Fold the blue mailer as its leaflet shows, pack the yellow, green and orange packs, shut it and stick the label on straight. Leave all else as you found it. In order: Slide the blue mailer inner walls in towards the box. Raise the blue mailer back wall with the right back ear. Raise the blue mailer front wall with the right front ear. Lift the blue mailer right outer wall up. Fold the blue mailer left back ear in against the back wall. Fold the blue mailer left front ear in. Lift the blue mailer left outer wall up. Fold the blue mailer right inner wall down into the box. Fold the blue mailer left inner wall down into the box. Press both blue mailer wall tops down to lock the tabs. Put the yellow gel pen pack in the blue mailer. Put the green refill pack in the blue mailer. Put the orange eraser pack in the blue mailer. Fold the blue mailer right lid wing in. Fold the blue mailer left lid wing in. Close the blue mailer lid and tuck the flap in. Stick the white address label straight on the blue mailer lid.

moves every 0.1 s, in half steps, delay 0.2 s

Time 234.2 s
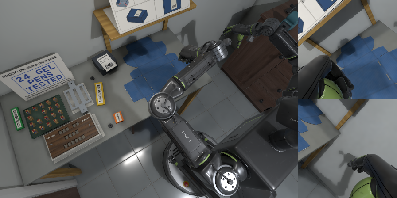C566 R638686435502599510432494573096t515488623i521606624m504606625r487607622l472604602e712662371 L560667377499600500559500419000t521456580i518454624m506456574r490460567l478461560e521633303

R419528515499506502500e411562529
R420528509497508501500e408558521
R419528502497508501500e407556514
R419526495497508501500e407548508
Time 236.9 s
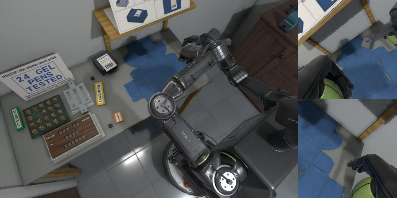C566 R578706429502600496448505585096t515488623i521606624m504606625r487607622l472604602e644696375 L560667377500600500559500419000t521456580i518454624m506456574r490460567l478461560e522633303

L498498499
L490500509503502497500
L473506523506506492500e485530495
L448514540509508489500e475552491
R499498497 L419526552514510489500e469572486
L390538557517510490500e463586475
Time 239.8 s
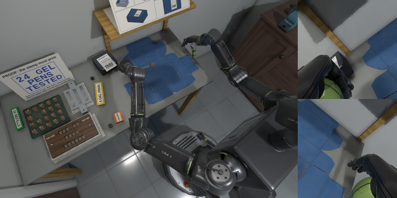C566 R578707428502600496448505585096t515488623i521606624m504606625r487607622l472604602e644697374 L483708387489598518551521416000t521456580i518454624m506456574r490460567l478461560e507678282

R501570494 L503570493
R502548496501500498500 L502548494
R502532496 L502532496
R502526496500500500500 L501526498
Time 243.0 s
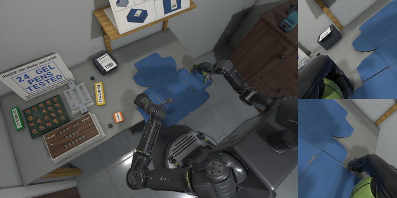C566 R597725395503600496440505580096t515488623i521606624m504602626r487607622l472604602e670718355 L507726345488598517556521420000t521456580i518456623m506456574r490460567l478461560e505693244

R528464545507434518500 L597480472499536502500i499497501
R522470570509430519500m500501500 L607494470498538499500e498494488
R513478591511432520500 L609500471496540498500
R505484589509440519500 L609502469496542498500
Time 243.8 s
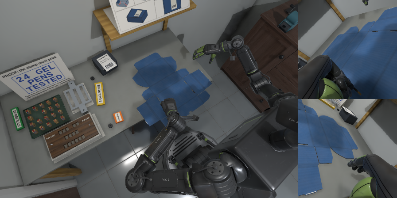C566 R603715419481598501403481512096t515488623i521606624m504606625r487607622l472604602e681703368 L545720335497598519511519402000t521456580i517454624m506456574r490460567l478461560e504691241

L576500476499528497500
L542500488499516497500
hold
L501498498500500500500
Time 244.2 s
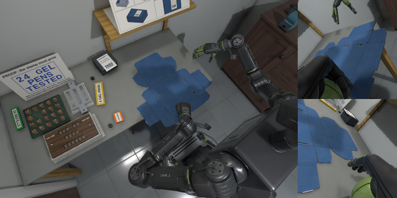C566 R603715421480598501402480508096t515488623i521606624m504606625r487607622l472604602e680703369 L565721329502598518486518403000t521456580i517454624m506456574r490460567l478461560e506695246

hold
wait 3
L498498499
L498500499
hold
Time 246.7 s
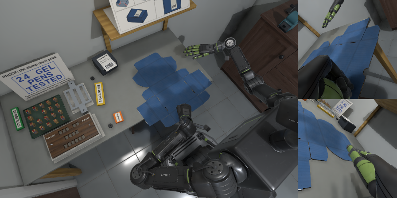C566 R594727428464593499407464501028t556604575i526640601m504653602r482645597l460621588e670706369 L568728329503599517484517403000t521456580i517454624m506456574r490460567l478461560e508699245

R481548505 L497536501500498500500i500498501e507510488
R494518499502500501500 L497528501
R483502488502498501500 L500516500i500498501
R455500472500494500500
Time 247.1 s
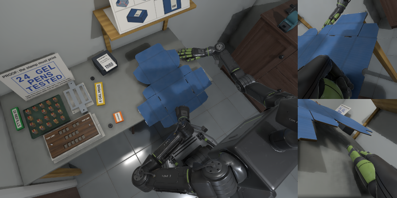C566 R586740433454589498411454498028t556604575i526640601m504653602r482645597l460621588e659704371 L568736330503599517484517403000t521456580i517453624m506456574r490460567l478461560e510701243

R431504457500490500500
R420502448500486500500
R423500442500480500500 Li499499500
R429498437501472498500
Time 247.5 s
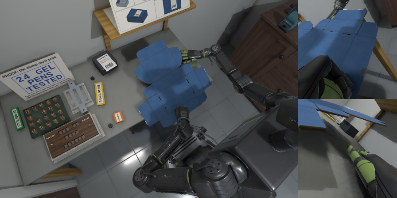C566 R578742428453588496412453494028t556604575i526640601m504653602r482645597l460621588e654705369 L568739330503599517485517403000t521456580i518452625m506456574r490460567l478461560e511702242

R450498439501466498500 L501488498
R474496445501460498500 L502472496i499497501
R493496462501468498500 L500454500504496500500
L499440506510492502500
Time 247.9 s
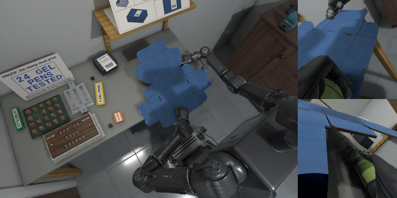C566 R563743415456589488414454476028t556604575i526640601m504653602r482645597l460621588e644704369 L568738330503599517485517403000t521456580i517454624m506456574r490460567l478461560e511702242

R502496496 L499440528520480504500
L493450556534462506500i500501500
L490468578545450507500
L486486592550446506500e585578539
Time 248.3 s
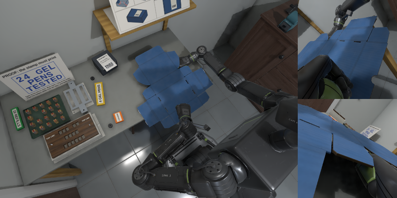C566 R562743410459589482418455464028t556604575i526640601m504653602r482645597l460621588e641701370 L567727333500597525492525403000t521456580i517451625m506456574r490460567l478461560e511702245

L488500593549450508500e591568542
R501498498 L491508586544454508500e591556542
L496520559533468505500
L501538529516486503500
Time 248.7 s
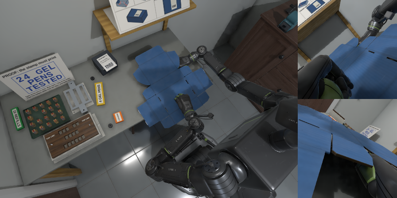C566 R562742410459589482418455464028t556604575i526640601m504653602r482645597l460621588e641701370 L563723353481583552523556420000t521456580i517452625m506456574r490460567l478461560e528717254

L501544507506496502500
L501540498i500501500
L499536497
Ri501503495 L497530501
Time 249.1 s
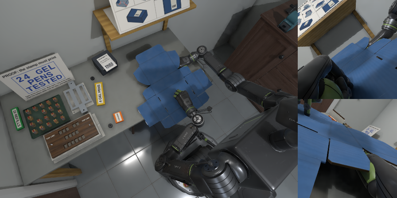C566 R562743410459589482418455464028t556604575i526640601m504653602r482645597l460621588e641701370 L563728361471574561532568434000t521456580i517451625m506456574r490460567l478461560e538723256

Ri501504495
Ri501504494 Li501506498
Ri501504494 Li501507498
R500494500t499501499i500503494 Li501508498
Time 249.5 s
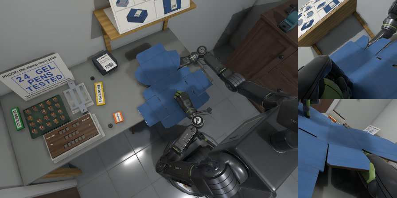C566 R562743410459589482418455464028t556604575i527641600m504653602r482645597l460621588e641701370 L563729361471572562532569435000t521456580i516448626m506456574r490460567l478461560e538723255

R502486494501496498500i500503494 L497524501
R503478488502494494500i500503494 Li502509497
R505474483502490494500t500500499i501502494 Li501508497
R507472479502488494500i501503493l501500500 Li501509497
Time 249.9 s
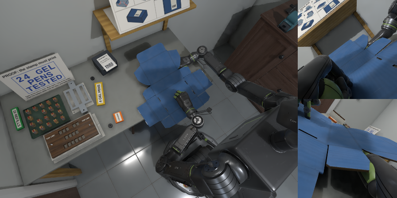C566 R562742409459589482419455463029t555604575i526643598m504653602r482645597l460621588e641701370 L563729361471572562532569435000t521456580i516447626m506456574r490460567l478461560e538723255

R508474477502486496500t504499499i500501497
R509478475501484498500t503500499i500500502 Li502510497
R510484472500482500500t504500498i500500502l499500500 Li502511496
R513488471500484500500t508499497i500498504l499503496 Li502512496
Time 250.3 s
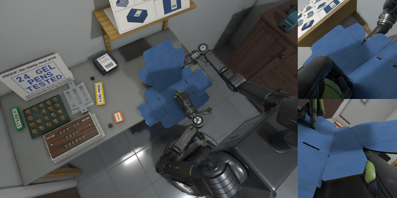C566 R564736406463591480421458456030t551605575i527646592m504653602r482645597l461620589e643701370 L563729361470572563532569435000t521456580i516448626m506456574r490460567l478461560e538723255

R515494470500486500500 Li502512496
R518498469502490501500t511498497
R521506468t512497498i500500499 Li502508497
R522510470t512496498
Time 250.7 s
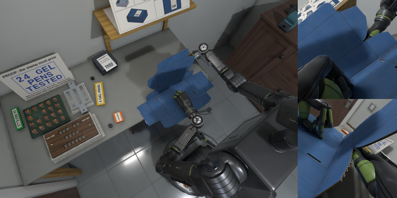C566 R566734401465591476425458449028t549606575i527645595m504653602r482645597l461620588e644703370 L563729361471573562532569435000t521456580i517453624m506456574r490460567l478461560e539723255

R522514475t511496498
R517516481t511496499i500501498 Li500508497
R509512489t511495500
Rt511495501
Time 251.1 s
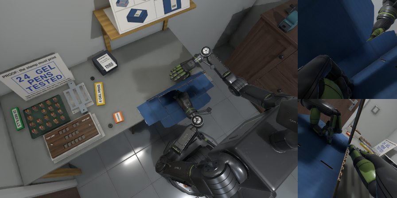C566 R570735394466591475427458447028t553605572i527642599m504653602r482645597l461621588e649708366 L563729361471573562532569435000t521456580i519453624m506456574r490460567l478461560e538723255

R503504499501498498500t507496501
Rt506497502
Rt502498502
R502504501t501499502 Li501507497
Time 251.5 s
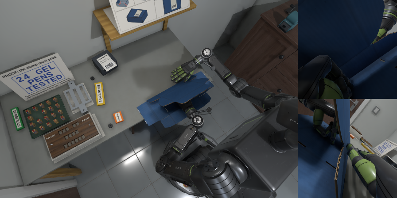C566 R571736393466591475427458447029t559603573i527641600m504653602r482645597l461621588e650709365 L563729361471573562532569435000t521456580i517453624m506456574r490460567l478461560e539723255

R496496514t503498502
R492488529t505497502 Li501506498
R502492540t503498501 Li501508497
R518502545t503498501 Li501507497
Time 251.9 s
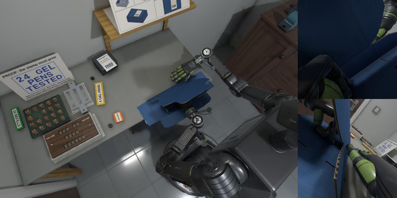C566 R571736394466591475427458447029t558603574i527641600m504653602r482645597l461621588e650708366 L563729361471573562532569435000t521456580i517453624m506456574r490460567l478461560e539723255

R530506546t502499501 Li501506497
R538508543t501499500 Li501505498
R540508533 Li501507497
R539506517t501500500
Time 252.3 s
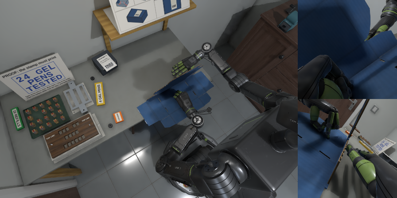C566 R574735403467591475427458446030t559602575i527641600m504653602r482645597l461621588e647702371 L563729361471573562532569435000t521456580i517453624m506456574r490460567l478461560e539723255

R531504485t497502500
R518502460 Li501506497
R494502458t500500499
R474500469t505499499
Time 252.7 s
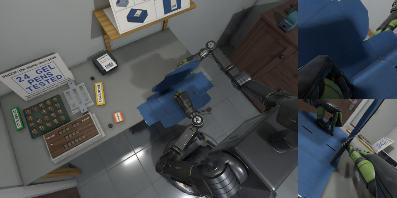C566 R582737406466591475427458446029t556603575i527641600m504653602r482645597l461621588e652702372 L563729361471573562532569435000t521456580i517454624m506456574r490460567l478461560e538723255

R461502474i500502497
R457504473
R455504472
R455502472t498501500i502503496 Li501505497
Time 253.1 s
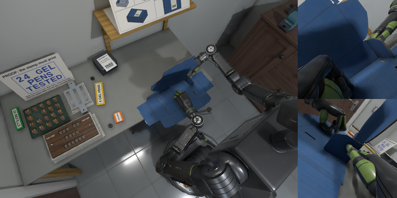C566 R579737399466591475427458446029t559603574i526641600m504653602r482645597l461621588e653707368 L563729361471573562532569435000t521456580i517454624m506456574r490460567l478461560e538723255

R457502475t497501501i503504495 Li500504498
R464502478t495501501i503504494
R478500486t497501501i503504494 Li500503498
R493500495t495502500i504504494
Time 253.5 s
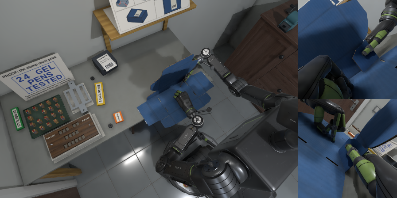C566 R570738394466591475427458446030t560602574i525641600m504653602r482645597l461621588e649708366 L563729361471573562532569435000t521456580i517454624m506456574r490460567l478461560e538723255

R522496514503502499500i504504493 Li500502499
R554494532503504497500t493503500i505504493
R585490550503506497500t494502501i505504492 Li500501499
R600490556501506498500t495501501i505504492 Li500501499
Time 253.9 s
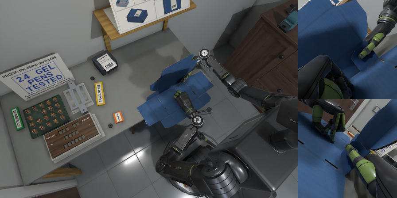C566 R569738393466590475427457447030t559602574i525642599m504653602r482645597l461621588e649709365 L563729361471573562532569435000t521456580i517453624m506456574r490460567l478461560e538723255

R604488552501506498500t499500500i504504492 Li499500499
R604488536502506496500t501500500i503499498l500499500 L497520501494500499500i499499500
R600488491503506497500t503499499i503499500 L496520500488502497500
R590488448503506497500i498495508 L495518502483504495500i499498500
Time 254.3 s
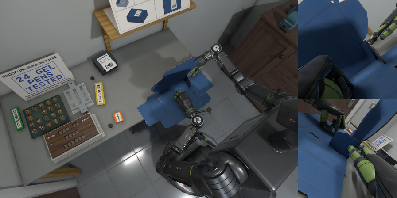C566 R590736405467592478423460450031t552605575i527648590m504653602r482645597l461621588e661707368 L563729361471573562532569435000t521456580i517453624m506456574r490460567l478461560e538723255

R580492415502506496500i497498506l499504495 L494518504475504491500i499498500
R569496401499506497500t501500500i497498505 L493516506469506491500i499498500e481486529
R563500394499508497500e602518411 L492516508465508489500i499497500e477482534
R563500394500508496500e595508406 L492516508465510489500e480480535
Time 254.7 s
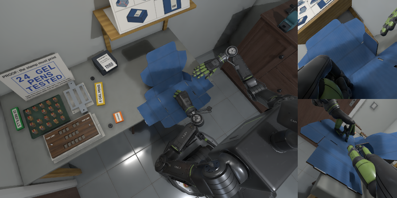C566 R610733396467593482420463453030t555604574i528644595m504653602r482645597l461619590e681712359 L563729361475579555533561428000t521456580i517452625m506456574r490460567l478461560e537722257

R563500394499506497500 L495516507464510489500i498496501
R562500396501506498500 L495516507464510489500i498495501
R559502395499506497500 L495516507464508489500i498495501
R549506393499506497500 L495518507465508489500i498494501
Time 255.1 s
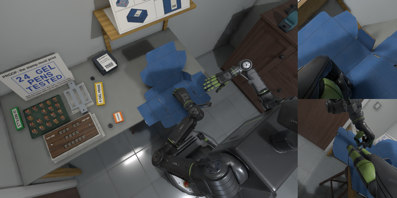C566 R625733373468594485416465458030t556604574i527644596m504653602r482645597l461621588e702715338 L562729362484591538532541415000t521456580i517452624m506456574r490460567l478461560e533718265

R521518391499506497500 L495518507465510489500
R491532391499508497500e502500379 L495518507464510487500i498493501
R464550408498508499500 L496518505464510487500i498492502
R449566428498506499500 L498518504465510489500
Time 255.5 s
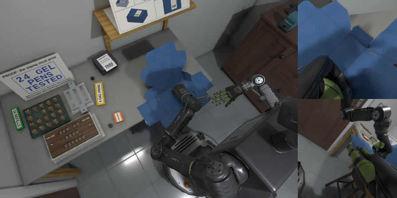C566 R635734353468594487414466462030t556604574i527644596m504653602r482645597l461621588e713712312 L562729363491598519530521407000t521456580i517453624m506456574r490460567l478461560e531714274

R439576450500506500500 L498520504471508492500i497491502
R433574469500506500500 L499520502479506493500i497490502
R428550499499504502500e444536498 Li497488503
R435520524e445538526 L502518496494502499500
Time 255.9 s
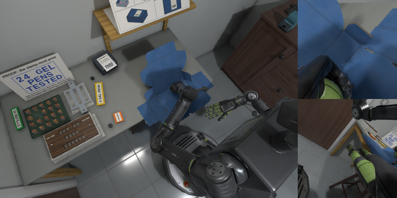C566 R626748334469594489412467467030t556604574i527644596m504653602r482645597l461621588e708715294 L561729364501600496524496403000t521456580i517454624m506456574r490460567l478461560e531709282

R460486522 Li497487503
R485462509
R499450502 Li497486503
R499446502
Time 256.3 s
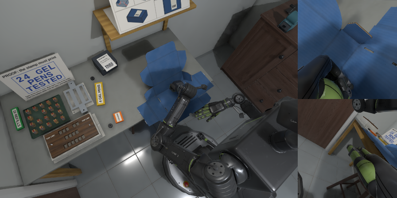C566 R613753335468594489411466469030t556604574i527644596m504653602r482645597l461621588e698722297 L561729364502600492523492403000t521456580i517454624m506456574r490460567l478461560e531708284

R495448507l499503496 Li496485503
R491452511l499504495e490508522
R488458519l499504494e483512530 Li496485503
R483462523l499504494
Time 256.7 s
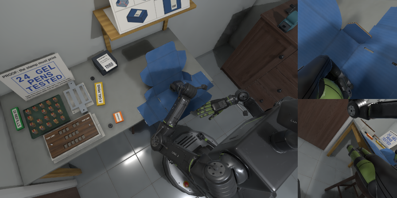C566 R613744335468594489411466469030t556604574i527644596m504653602r482645597l461620589e699722300 L561728364502600492523492403000t521456580i517453624m506456574r490460567l478461560e531708284

R481468529l499504493
R477474534500502500500l498504493
R475484537l497504492
R472492540l496504491
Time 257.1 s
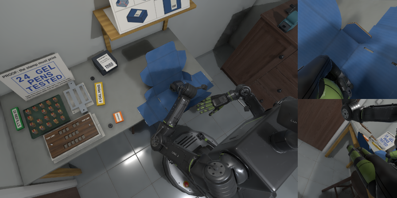C566 R610735340468594489411466469030t556604574i527644596m504653602r482645597l462620589e695724308 L561728364502600492523492403000t521456580i517452624m506456574r490460567l478461560e531708284

R472504540500500500500l495504491
R474512539l494506491
R479516534l494503496e477508518
R484518528l494501498
